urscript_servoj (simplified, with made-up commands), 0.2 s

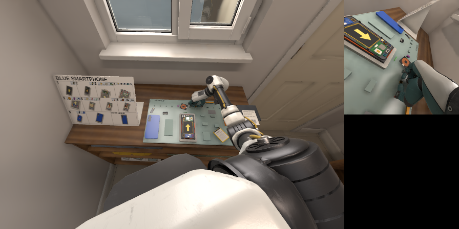R joints 19 32 73 65 -82 -72, 458 -379 17, -1 -1 -100, 47 88 -2, 6, tips 17 32 107, 18 62 108, 6 43 75, -10 40 66, -21 39 60. Torso joints 380. Base. Camera 65 -33 708, 49 -21 -85, -39 -92 0
servoj([0.3365, 0.5662, 1.2780, 1.1296, -1.4329, -1.2542])
rq_move(238)
set_thumb([0.017, 0.032, 0.107])
set_index([0.018, 0.062, 0.108])
set_middle([0.006, 0.043, 0.075])
set_ring([-0.010, 0.040, 0.066])
set_little([-0.021, 0.039, 0.060])
set_torso([0.380])
set_base([0.000, 0.000, 0.0000])

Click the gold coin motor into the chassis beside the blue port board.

servoj([0.3388, 0.5651, 1.2708, 1.1292, -1.4315, -1.2595])
rq_move(239)
set_thumb([0.017, 0.032, 0.106])
set_index([0.017, 0.063, 0.108])
set_middle([0.006, 0.044, 0.074])
set_ring([-0.011, 0.040, 0.066])
set_base([0.000, 0.000, -0.0001])
